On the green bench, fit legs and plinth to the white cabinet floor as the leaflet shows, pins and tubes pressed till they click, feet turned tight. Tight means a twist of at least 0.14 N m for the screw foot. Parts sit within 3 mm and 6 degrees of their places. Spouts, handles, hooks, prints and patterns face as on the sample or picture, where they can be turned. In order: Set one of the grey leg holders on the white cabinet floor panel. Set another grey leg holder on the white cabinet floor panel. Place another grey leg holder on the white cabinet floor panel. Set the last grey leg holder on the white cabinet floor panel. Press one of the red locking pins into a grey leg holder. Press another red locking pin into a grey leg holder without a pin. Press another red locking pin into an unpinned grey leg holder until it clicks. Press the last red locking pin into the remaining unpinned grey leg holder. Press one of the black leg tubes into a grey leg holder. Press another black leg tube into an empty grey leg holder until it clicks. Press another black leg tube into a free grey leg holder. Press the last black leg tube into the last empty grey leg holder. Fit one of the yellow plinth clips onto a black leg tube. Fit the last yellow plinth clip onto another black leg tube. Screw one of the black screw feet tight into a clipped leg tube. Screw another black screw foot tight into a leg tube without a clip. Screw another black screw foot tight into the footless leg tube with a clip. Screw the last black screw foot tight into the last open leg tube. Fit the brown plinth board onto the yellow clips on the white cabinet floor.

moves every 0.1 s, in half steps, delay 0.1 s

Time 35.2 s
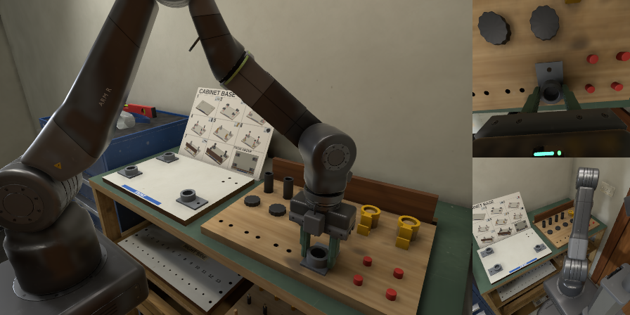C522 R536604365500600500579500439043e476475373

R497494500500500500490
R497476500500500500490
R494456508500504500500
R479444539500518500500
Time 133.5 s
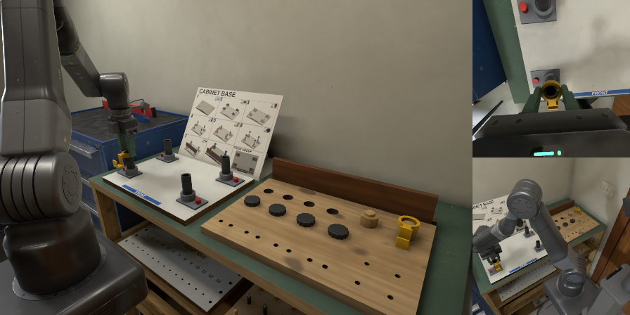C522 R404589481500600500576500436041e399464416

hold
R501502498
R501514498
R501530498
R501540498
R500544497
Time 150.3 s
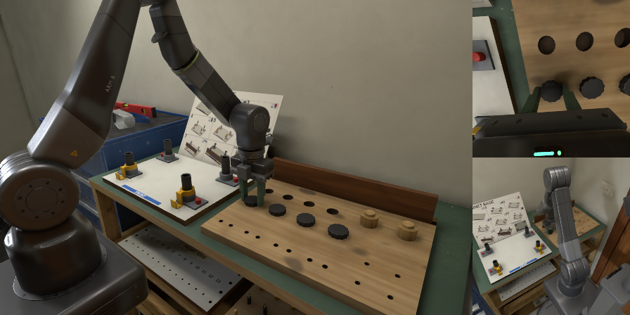C522 R507606424500600500579500438043e457471405

R497478500500500500490
R494456501500496500490
R476432510500478500500
R454420523500454500500
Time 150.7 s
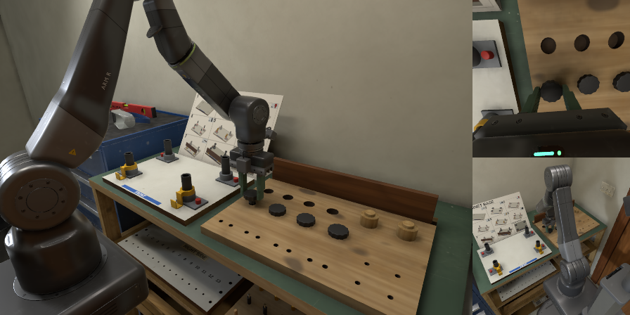C522 R506599425500600500581500441043e454468403

R428438539500428500500
R411466549500410500500
R406482553500402500500
R405486550499402502500
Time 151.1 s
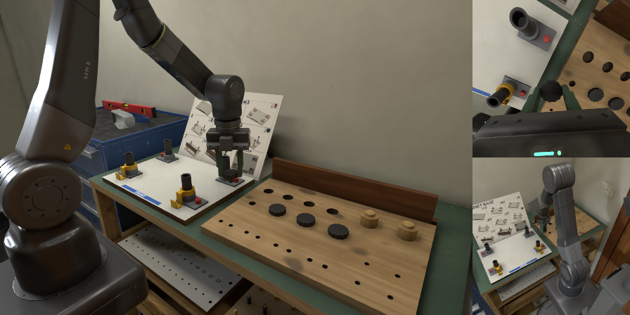C522 R490588434501600500600499495043e439461399

R403490549499402502500
R404490552502402501500
R404488552502400501500
R405488550502400501500
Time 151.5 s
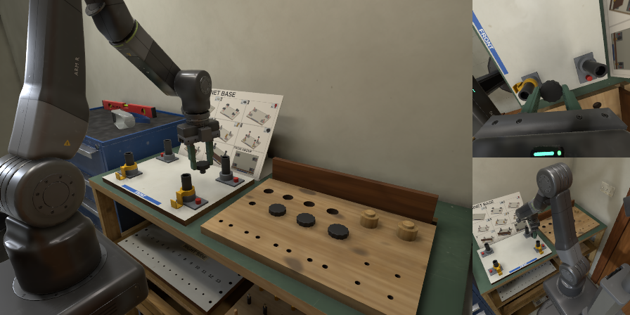C522 R469585445501600500576500565043e428458400

R405490550502402501500
R406490553499402502500
R406490553499402502500
R406490553502402501500
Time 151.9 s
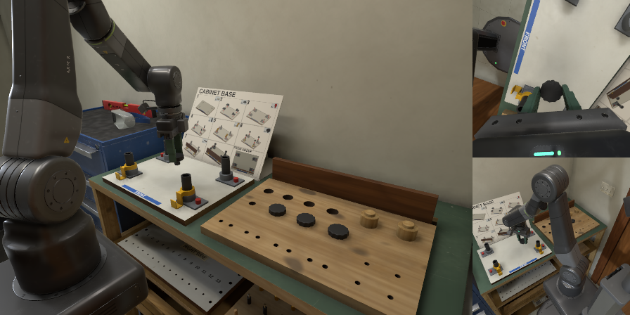C522 R450583455501600499519500598043e418457401

R407488551502400501500
R405488550502400501500
R404490552500402503500
R406490553499402502500
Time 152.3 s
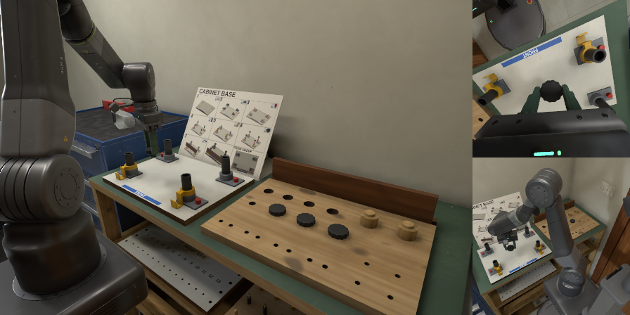C522 R427581468501600500439500579043e410457403

R409490551500404500500
R415490547502410501500
R436492535500432503500
R458494524500454503500
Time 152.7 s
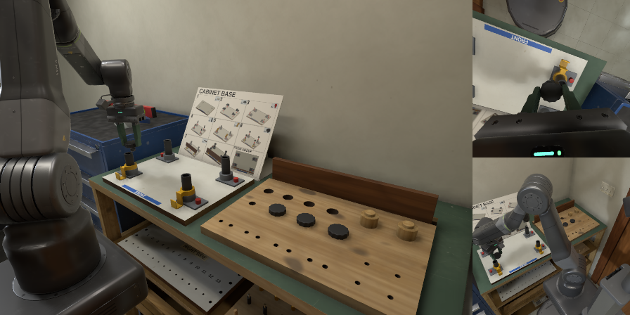C522 R407579479501600500402501521043e402460408

R480496510502476501500
hold
hold
hold
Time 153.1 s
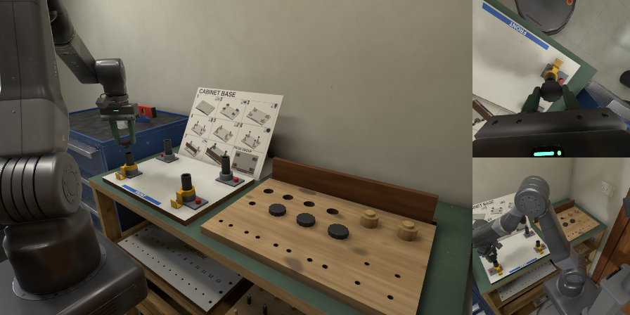C522 R403578481500600500400500506043e400460410

hold
hold
hold
R502500497
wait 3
R502506497
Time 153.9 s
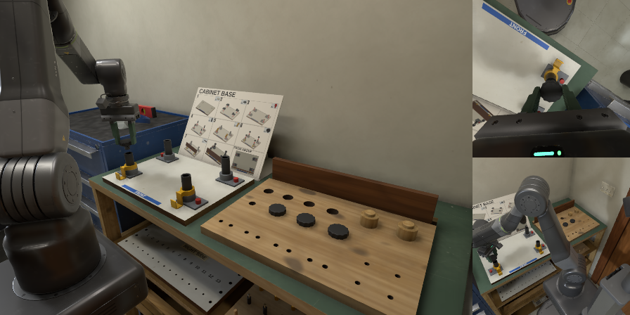C522 R404579481500600500400500506043e400460410

R503512495
R502514497
R501512498
R500514497
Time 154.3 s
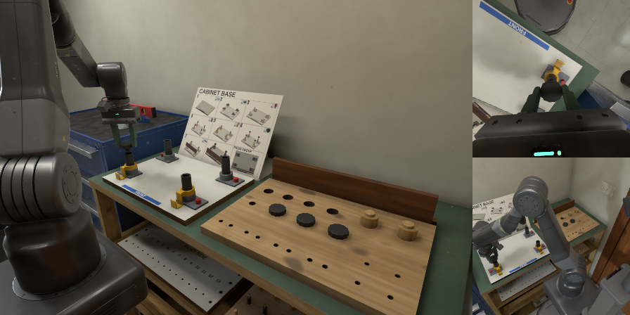C522 R404581481500600500400500506043e400461411

R500516497500508500508
R501510498500546500500
R501502498500586500500
R501502498500604500500
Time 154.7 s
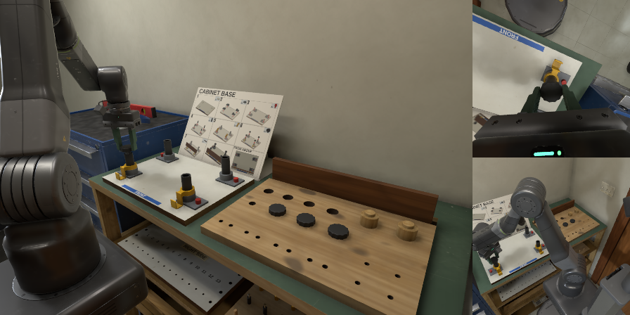C522 R404584481500600500404500530044e399462413

R502502497500608500500
R502502497500608500500
R502502497500608500500
R502502497498608499500
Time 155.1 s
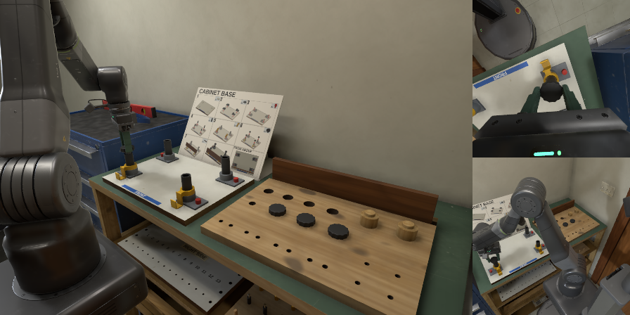C522 R404584481500600500456500590044e399462413

R502502497498608499500
R502502497500608500500
R502502497500608500500
R502502497500608500500
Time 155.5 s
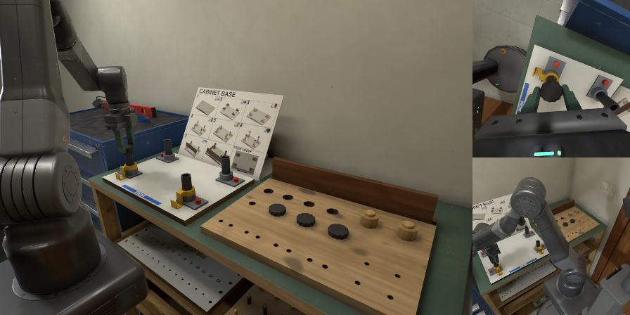C522 R404584481500600501535500594044e399462413

R502502497500608500500
R502502497500608500500
R502502497499608502500
R501502496499608502500
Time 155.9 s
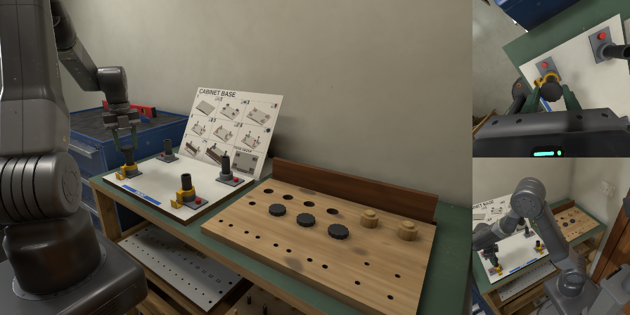C522 R404584481500600500592500539044e399462413

R501502496500610500500
R501502496500608500500
R501502496499608502500
R501502496499608502500
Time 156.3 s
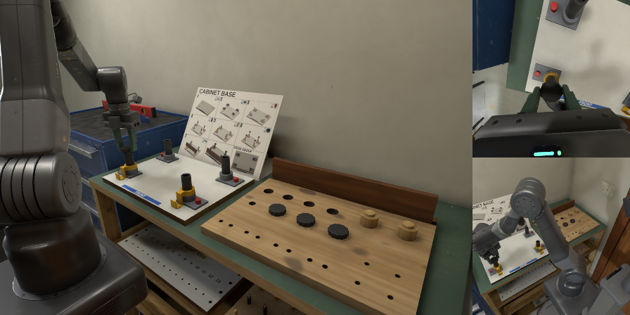C522 R404584481500600500591500459044e399462413

R501502496500608500500
R501502496500608500500
R501502496500608500500
R502502497500608500500
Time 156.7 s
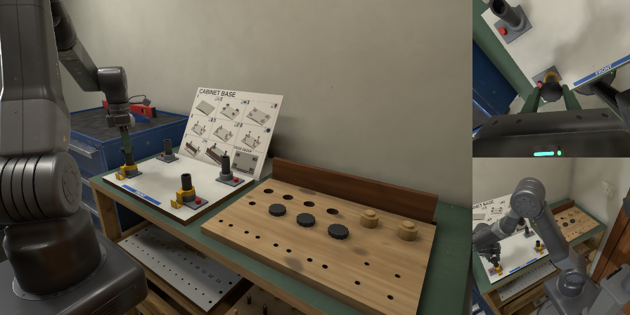C522 R404584481500600500532500405044e399462413

R501502498500608500500
R500502497500608500500
R500502497502608501500
R501502498502608501500
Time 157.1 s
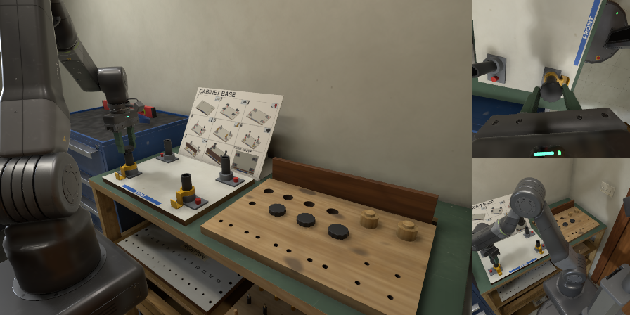C522 R404584481500600500453500412044e399462414

R501502498500602500500
R501502498500564500500
hold
R501500498500504500500
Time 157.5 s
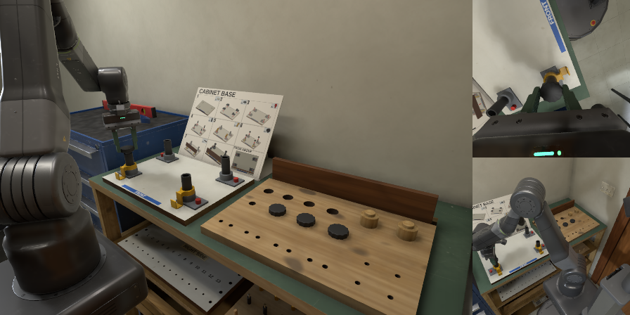C522 R404584481500600500412500452044e399462414

hold
hold
R501500498501500498510
R501500498501500498508
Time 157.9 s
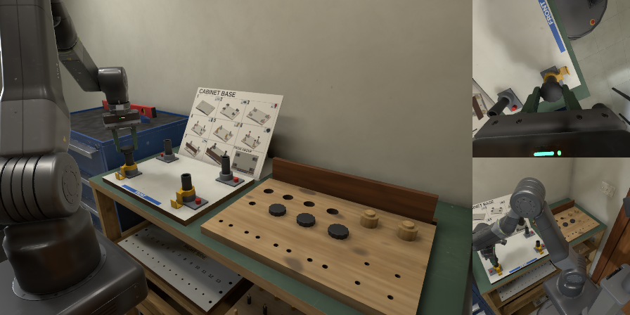C522 R404584481500600500412500453044e399462414

hold
hold
R502500497500492500500
R502500497500454500500
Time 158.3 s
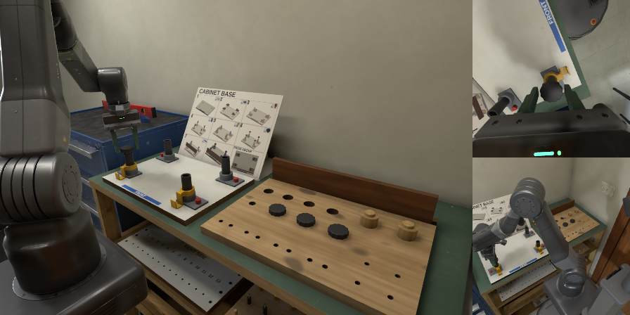C522 R404585481500600500412500452052e399462414

R501498498500414500500
R500498497500396500500
R500498497500394500500
R501498498500394500500
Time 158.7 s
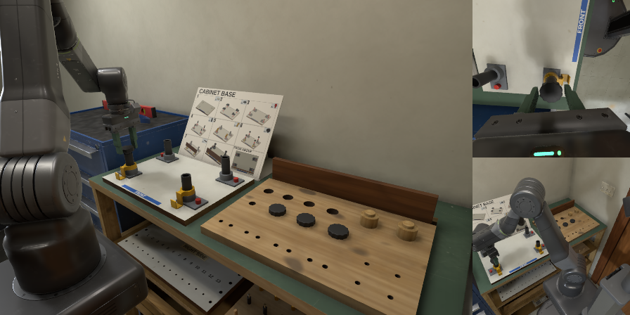C522 R404585481500600500458500409052e399462414

R501498498500392500500
R502498497499392502500
R502500497499394502500
R501500498500394500500
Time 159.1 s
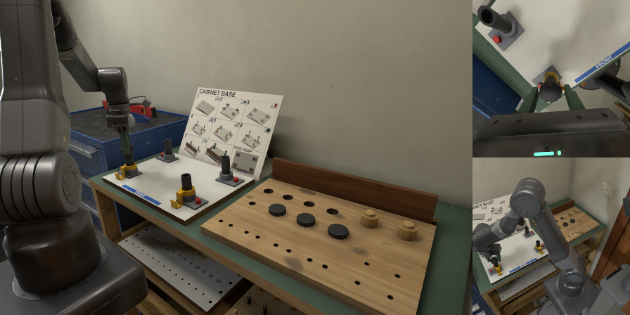C522 R404585481500600500537500407052e399462414

R500498497500392500500
R500498497500392500500
R501498498500394500500
R501500498500392500500
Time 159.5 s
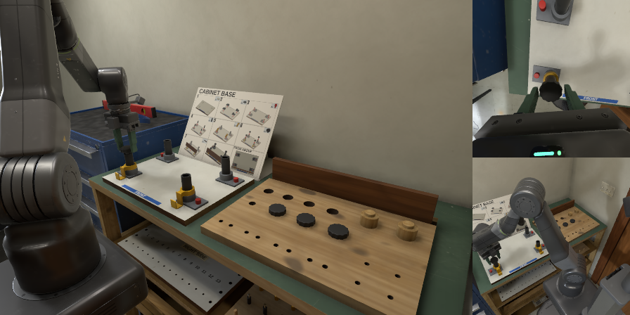C522 R404585481500600500593500464052e399462414

R501500498500392500500
R502498497500394500500
R502498497500394500500
R501498498500392500500
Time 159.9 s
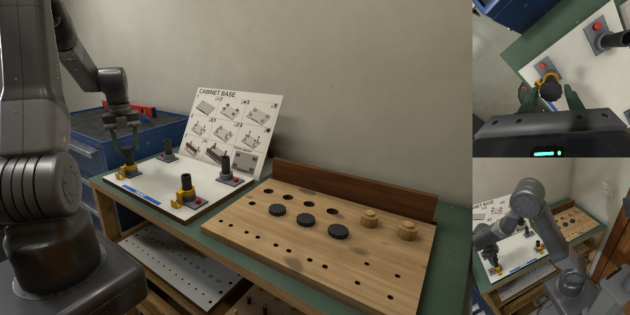C522 R404585481500600500590500543052e399462414

R500498497500392500500
R500498497500392500500
R501498498500394500500
R501500498500394500500
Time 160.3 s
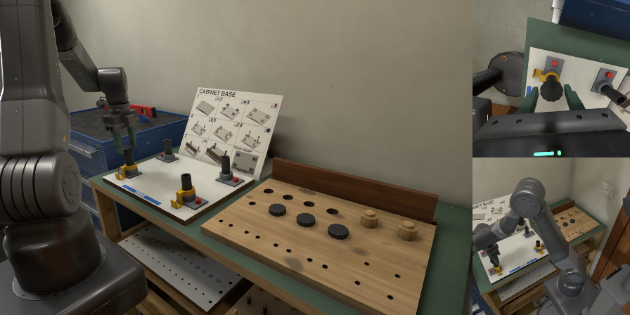C522 R404585481500600500530500595052e399462414

R501500498500392500500
R501498498502392501500
R502498497502394501500
R502498497500394500500
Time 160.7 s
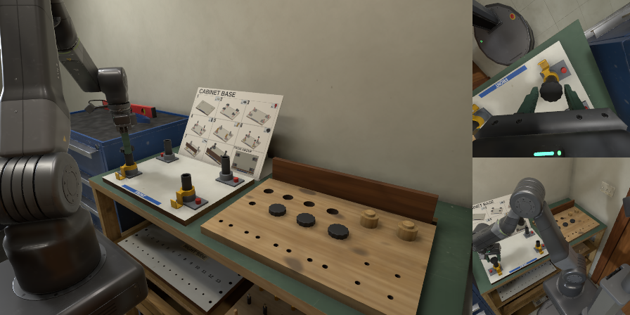C522 R404585481500600500451500587052e399462414

R500498497500392500500
R500500497500392500500
R501500498500400500500
R501498498500438500500
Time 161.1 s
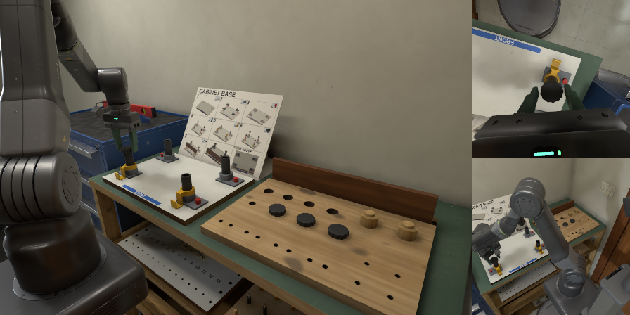C522 R404585481500600500403500524052e399462414

hold
hold
R501500498500500500489
hold
hold
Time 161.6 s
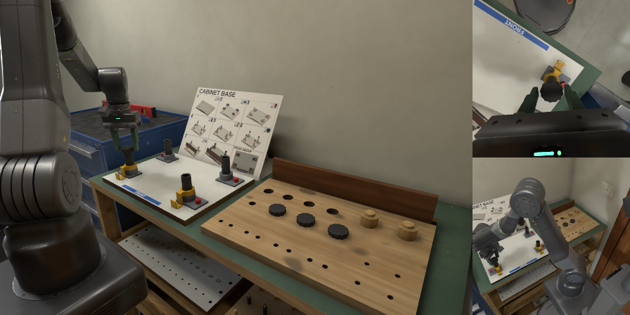C522 R404585481500600500400500507052e399462414

hold
R501498496500508500500
R501498496500546500500
R501498498500586500500
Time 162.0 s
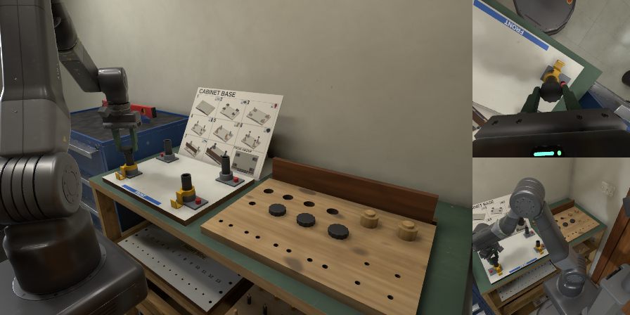C522 R404585481500600500400500509044e399462414

R501498498500604500500
R501498498500606500500
R502498497500606500500
R502498497500608500500
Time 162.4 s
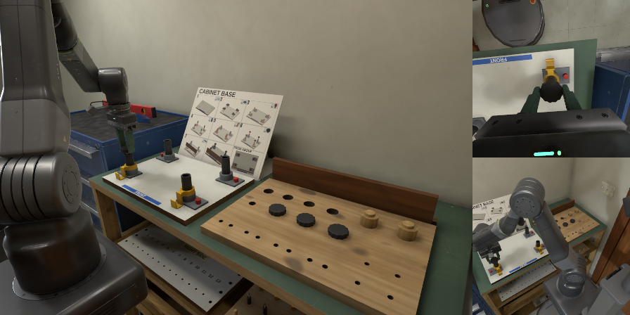C522 R404585481500600500424500565044e399462414

R502498497501608498500
R502498497501608498500
R502498497500608500500
R502498497500608500500
